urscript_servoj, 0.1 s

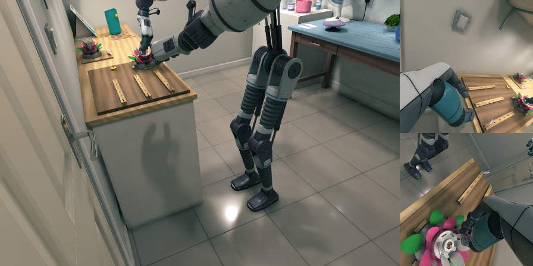R joints 97 97 -111 113 100 -44 -91, 458 -551 946, 38 -28 -88, 4 96 -29, 0, tips 21 48 153, 34 64 155, 9 67 154. L joints 128 62 -147 127 14 1 140, 512 112 1080, -25 -79 -57, -97 20 14, 16, tips 22 -32 153, 23 -83 155, 9 -55 92. Torso joints 554. Base. Camera 791 1078 1398, -31 -77 -56, -91 41 -7
servoj([1.6986, 1.6872, -1.9395, 1.9726, 1.7408, -0.7731, -1.5922]) # right
rq_move(255) # right
set_thumb([0.021, 0.048, 0.153]) # right
set_index([0.034, 0.064, 0.155]) # right
set_middle([0.009, 0.067, 0.154]) # right
servoj([2.2267, 1.0809, -2.5618, 2.2080, 0.2511, 0.0258, 2.4390]) # left
rq_move(220) # left
set_thumb([0.022, -0.032, 0.153]) # left
set_index([0.023, -0.083, 0.155]) # left
set_middle([0.009, -0.055, 0.092]) # left
set_torso([0.554])
set_base([0.000, 0.000, 0.0000])

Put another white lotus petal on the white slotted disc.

servoj([1.6945, 1.6855, -1.9433, 1.9711, 1.7396, -0.7567, -1.5970]) # right
set_thumb([0.022, 0.054, 0.151]) # right
set_index([0.033, 0.061, 0.154]) # right
set_middle([0.009, 0.064, 0.153]) # right
servoj([2.2275, 1.0819, -2.5624, 2.2089, 0.2508, 0.0257, 2.4388]) # left
set_thumb([0.022, -0.033, 0.153]) # left
set_index([0.023, -0.084, 0.156]) # left
set_base([0.000, 0.000, 0.0002])
